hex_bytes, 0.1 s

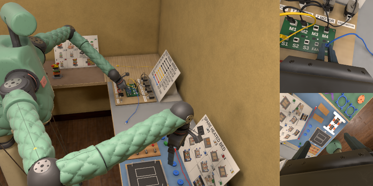R 164 812 756, 0 100 0, -49 0 -87, 110. L -67 1199 1774, 57 81 10, 18 0 -98, 11. Base. Camera 1246, 1 56 83, 100 -2 0

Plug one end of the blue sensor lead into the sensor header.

8008008008008008000007FB842811800800800FFF800800800
